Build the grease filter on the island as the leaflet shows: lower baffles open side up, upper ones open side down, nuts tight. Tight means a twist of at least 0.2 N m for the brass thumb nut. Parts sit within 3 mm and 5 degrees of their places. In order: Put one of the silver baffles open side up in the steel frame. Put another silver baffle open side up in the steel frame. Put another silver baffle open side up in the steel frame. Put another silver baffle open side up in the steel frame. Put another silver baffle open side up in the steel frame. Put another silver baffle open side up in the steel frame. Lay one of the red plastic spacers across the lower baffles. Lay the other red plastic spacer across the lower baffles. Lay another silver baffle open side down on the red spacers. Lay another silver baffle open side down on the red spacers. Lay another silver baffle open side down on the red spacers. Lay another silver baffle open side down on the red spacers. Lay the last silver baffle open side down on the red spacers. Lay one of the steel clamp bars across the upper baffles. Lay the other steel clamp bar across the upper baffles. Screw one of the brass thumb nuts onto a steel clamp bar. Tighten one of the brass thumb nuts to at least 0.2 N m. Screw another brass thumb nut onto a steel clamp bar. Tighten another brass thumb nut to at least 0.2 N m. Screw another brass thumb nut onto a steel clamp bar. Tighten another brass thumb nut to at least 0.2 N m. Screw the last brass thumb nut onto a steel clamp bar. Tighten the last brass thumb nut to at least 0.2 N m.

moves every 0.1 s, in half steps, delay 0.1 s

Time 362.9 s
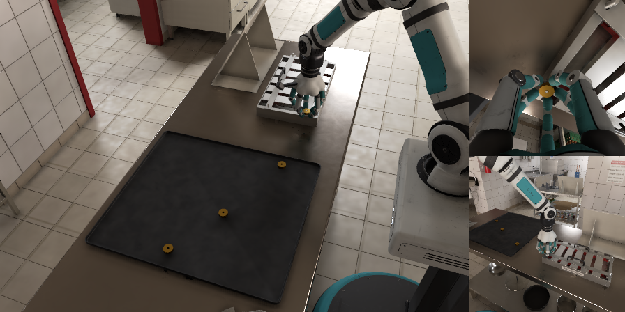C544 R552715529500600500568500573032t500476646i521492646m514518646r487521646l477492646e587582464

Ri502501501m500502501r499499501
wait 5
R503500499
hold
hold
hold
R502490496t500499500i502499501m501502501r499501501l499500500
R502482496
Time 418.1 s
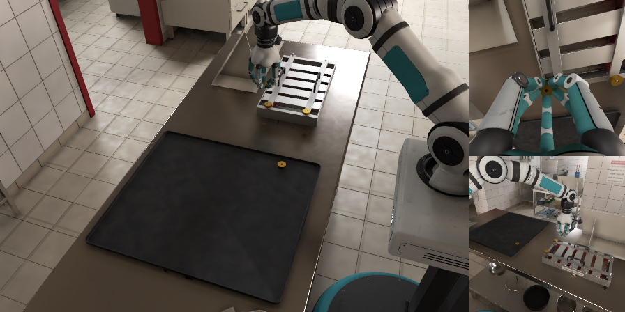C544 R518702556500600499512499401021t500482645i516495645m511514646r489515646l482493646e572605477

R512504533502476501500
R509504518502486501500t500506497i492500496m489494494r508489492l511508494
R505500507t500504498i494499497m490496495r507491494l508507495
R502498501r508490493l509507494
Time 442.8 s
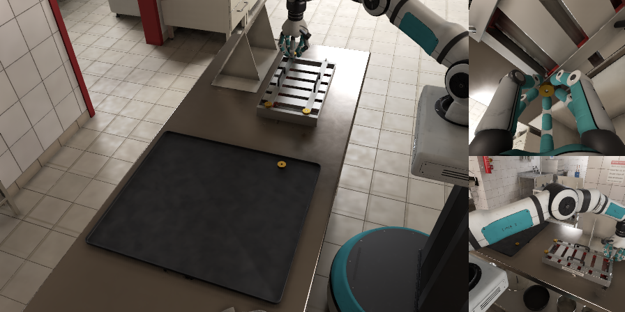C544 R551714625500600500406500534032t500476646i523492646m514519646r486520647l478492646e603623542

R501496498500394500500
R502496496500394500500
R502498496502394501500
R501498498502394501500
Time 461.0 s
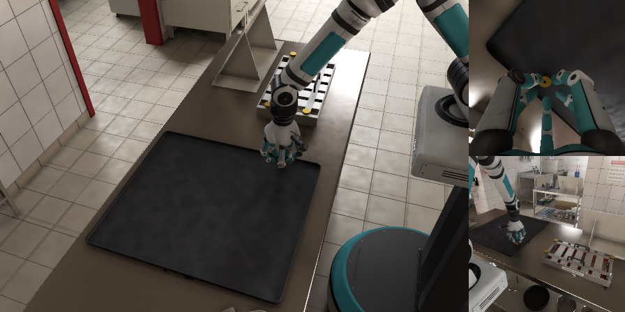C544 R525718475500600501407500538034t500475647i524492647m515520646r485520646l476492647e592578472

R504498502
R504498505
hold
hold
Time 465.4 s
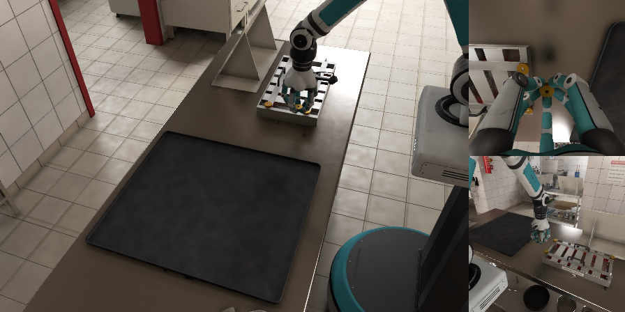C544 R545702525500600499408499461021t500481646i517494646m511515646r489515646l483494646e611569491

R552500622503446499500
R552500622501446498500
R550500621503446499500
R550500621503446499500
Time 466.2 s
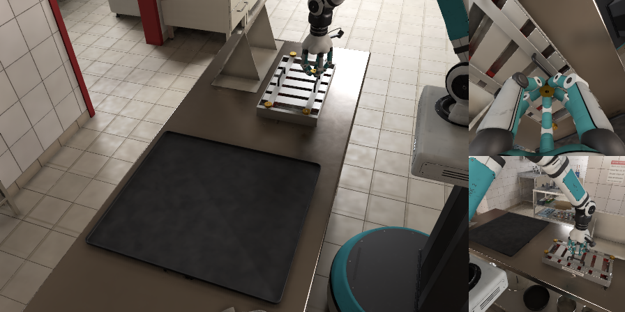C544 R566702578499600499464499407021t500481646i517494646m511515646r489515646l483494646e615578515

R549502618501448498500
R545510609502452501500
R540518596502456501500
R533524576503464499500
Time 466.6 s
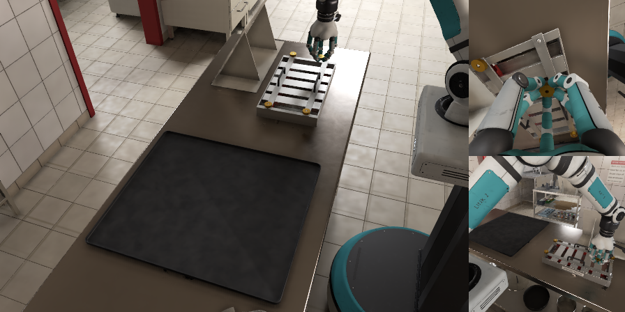C544 R576704602500600499501499400021t500481646i517494646m511515646r489515646l483494646e617588528

R526526559503472499500
R516518538502482501500
R511508522502490501500i486505492m493487492l513503493
R504500509
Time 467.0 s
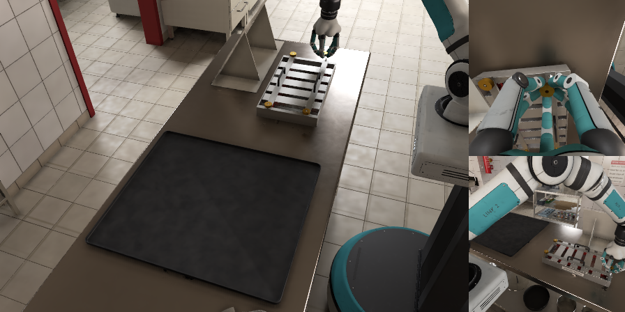C544 R581709614500600499519499402021t500481646i517494646m511515646r489515646l483494646e617595534

hold
hold
hold
R502498496
hold
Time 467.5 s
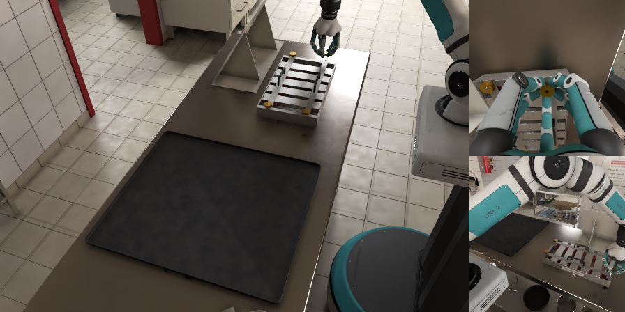C544 R581709615500600500520500402021t500481646i517494646m511515646r489515646l483494646e617595535

R505500496
R508500493
R511500492
R511500492
R510502494
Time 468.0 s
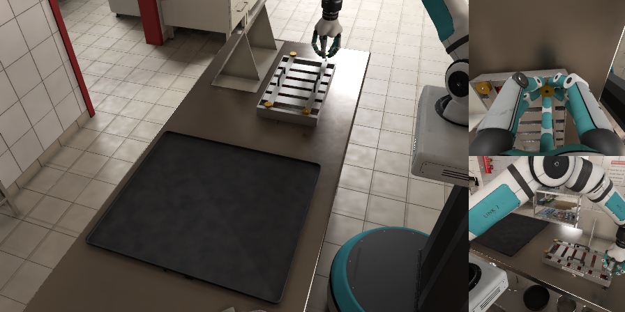C544 R583710614500600500520500402021t500481646i517494646m511515646r489515646l483494646e618594534

R505506496
R502508496m494487493r506488493l513505493
R501510498
R501508498
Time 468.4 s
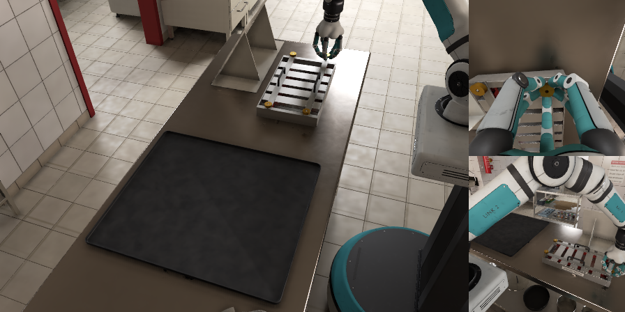C544 R583712614500600500520500402021t500481646i517494646m511515646r489515646l483494646e618595535

R501508498
R502508496
R502506496
hold
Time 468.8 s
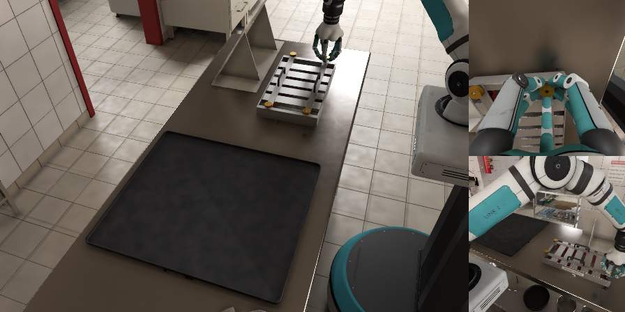C544 R583714614500600500520500402021t500481646i517494646m511515646r489515646l483494646e618596535

R501500498
hold
hold
R501500498500542500500
R501500498500588500500
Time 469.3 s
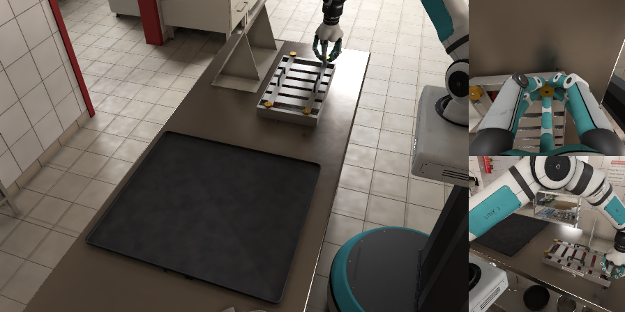C544 R583714614500600500508500400021t500481646i517494646m511515646r489515646l483494646e618596535

R503500499500606500500
R503500499500608500500
R501500498500608500500
R501500498500608500500
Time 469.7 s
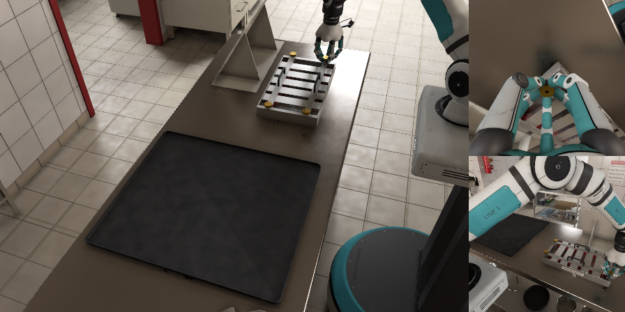C544 R583714614500600500435500424021t500481646i517494646m511515646r489515646l483495646e618596535

R501500498500608500500
R501500498500608500500
R501500498500608500500
R501500498500608500500
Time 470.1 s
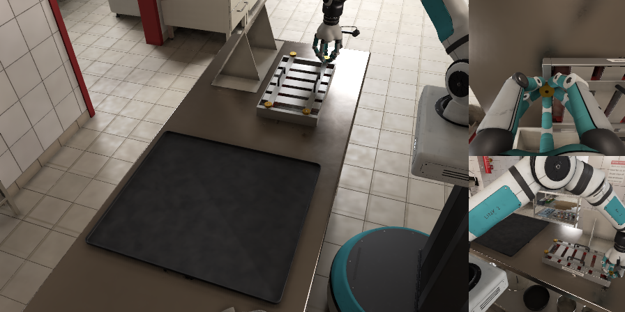C544 R583714614500600500400500493021t500481646i517494646m511515646r489515646l483495646e618596535

R503500499500608500500l513503493
R503500499500608500500
R501500498500608500500
R501498498500608500500
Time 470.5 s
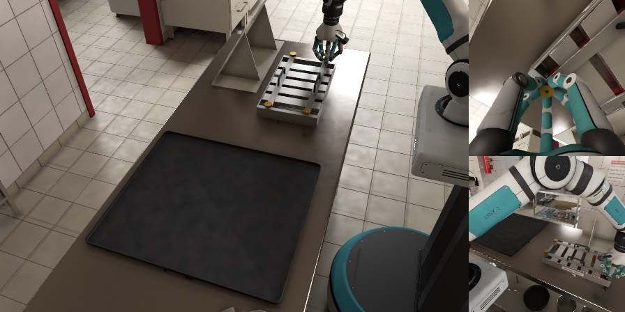C544 R583714614500600500419500558021t500481646i517494646m511515646r489515646l483494646e618596535

R501498498500608500500
R501500498500608500500
R503498499502606501500
R503498499502606501500i487506492m493488493l513503493
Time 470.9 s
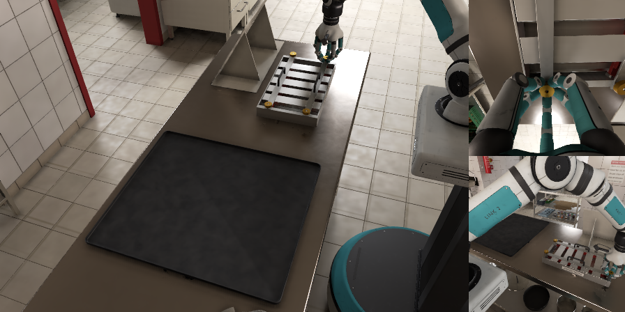C544 R583714614500600500485500599021t500481646i517494646m511514646r489515646l483494646e618596535

R501498498500608500500
R501498498500608500500
R501498498500606500500
R501498498502606501500
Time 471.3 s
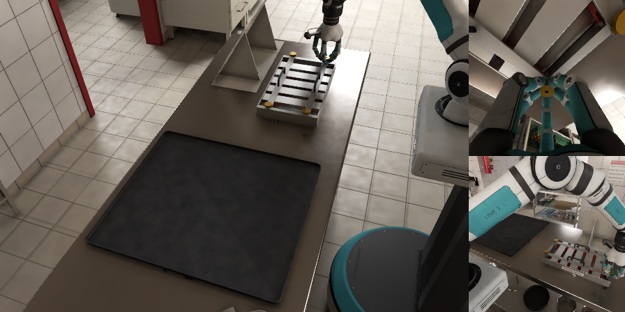C544 R583714614500600500568500573021t500481646i517494646m511515646r489515646l483494646e618596535

R503498499502606501500
R501498498500606500500
R501498498500608500500
R501498498500608500500
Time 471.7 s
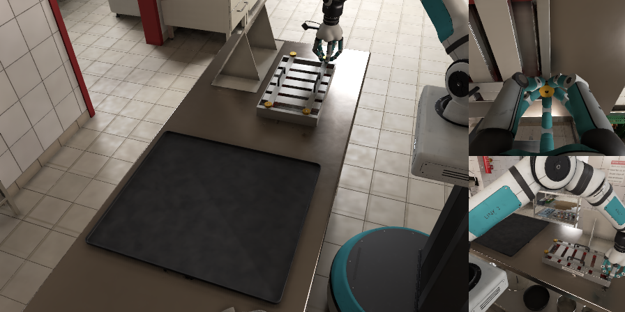C544 R583714614500600500600500503021t500481646i517494646m511515646r489515646l483494646e618596535

R501498498500606500500t500510495i488506493m493489493r505489493l512503493
R501498498500606500500t500504498i495503497m497495497r502495497l505501497
R501498498500606500500t500499500i500499500m501500500r501500500l500500501
R501498498500552500500i501499500m501500500r500501500l499500500
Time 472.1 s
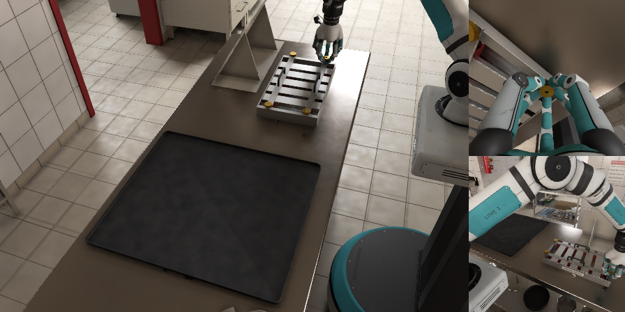C544 R583714614500600500579500438022t500481646i517494646m511515646r489516646l482494646e618596535

R501498498500466500500t500499500m501500500
R501500498500412500500t500499500i501500500m501500500r499500500
R501500498502396501500t500498500i502500500m501501500r499501500l498500500
R501498498502392501500t500497500i503499500m501502500r498502500l497500500
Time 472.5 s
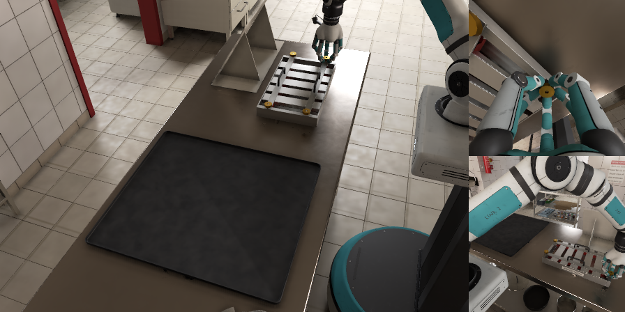C544 R583714614500600500596500471026t500479647i519493646m512517647r487517646l480493647e618596535

R504496497500392500500m501502499l497500499
R501496498500394500500t500499500i501499500l499499500
R501498498500394500500i501500500m501501500l499499500
R501498498500394500500i501500500
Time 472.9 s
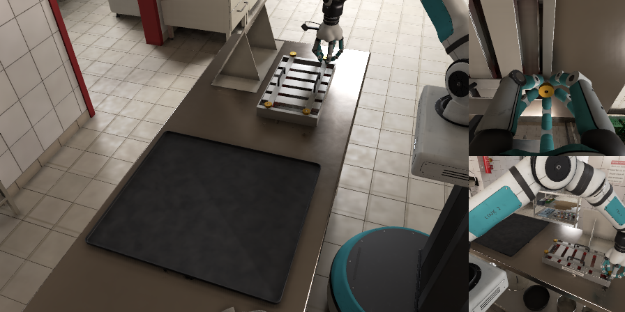C544 R583714614500600500592500539030t500477647i521492646m513518646r486518646l478493646e618596535

R502498496500394500500t500499500r500501500l499500500
R502498496500394500500i501500500
R501498498500392500500
R501498498500392500500i501500500m500501500
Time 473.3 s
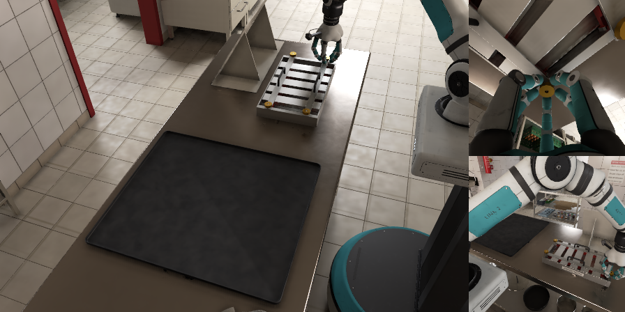C544 R583714614500600500537500593031t500476647i522492646m514519646r486519646l478492646e618596535

R501498498500394500500
R501496498500394500500
R501496498500394500500
R502498496500394500500
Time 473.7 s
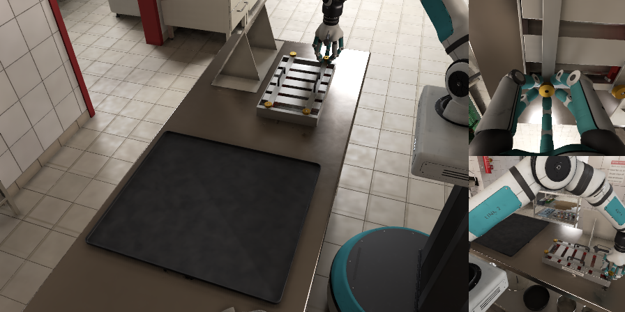C544 R583714614500600500450500587032t500476647i523492646m514520646r486519646l477492646e618596535

R502498496500394500500
R501498498500394500500
R501498498500394500500
R501498498500394500500
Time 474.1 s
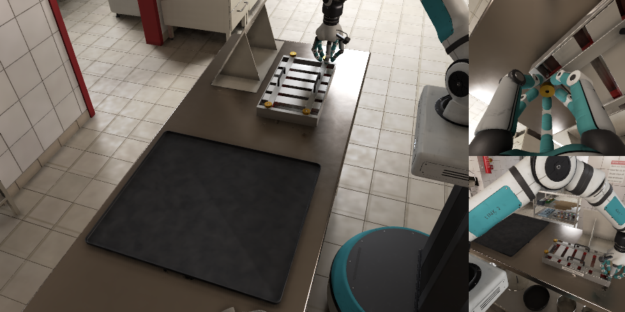C544 R583714614500600500406500535032t500476647i523492646m514520646r486519646l477492646e618596535

R501498498500394500500
R501498498500392500500
R502498496500392500500
R502496496500394500500
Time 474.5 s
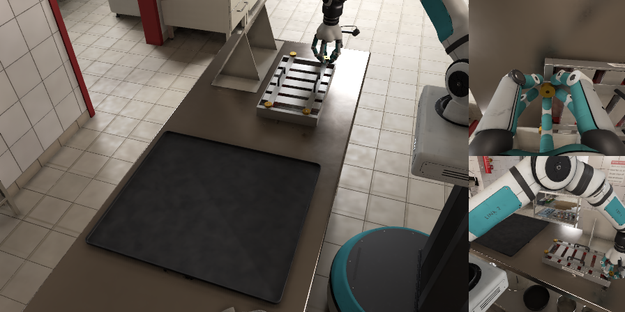C544 R583714614500600500414500448032t500476647i523492646m514520646r486519646l477492646e618596535

R501496498500394500500
R501498498500394500500
R501498498500394500500t500503500i498501500m499498500r501498500l502501500
R502498496500394500500t500505500i496502500m498496500r502496500l504502500
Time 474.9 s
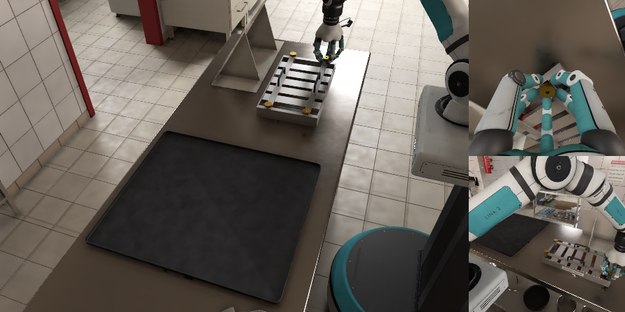C544 R583714614500600500476500403032t500476647i523493646m514519646r486519646l478492646e618596535

R502498496500406500500t500505500
R501498498501446503500t500505500i495501500m497496500r503496500l505502500
Rt500502500i495501500m497496500r503496500l505501500
R501496498500498500500t500503498i496501498m497496497r503497498l504501498
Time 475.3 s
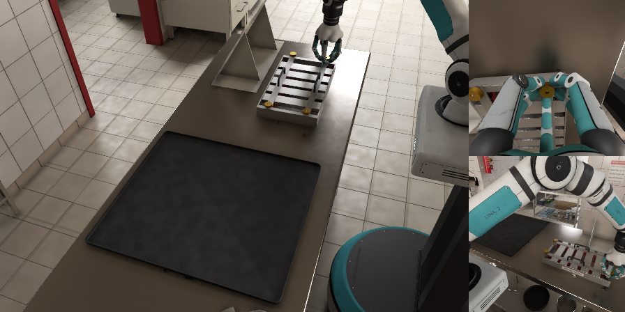C544 R583714614499600500520500402024t500481647i518494647m512517647r488516647l481494647e618596535

Rt500506496i492503495m494491494r506492494l509503494
Rt500510494i487504492m491487491r509488491l514505491
Ri487504492
hold
R500494496l512506493
hold
R500492496
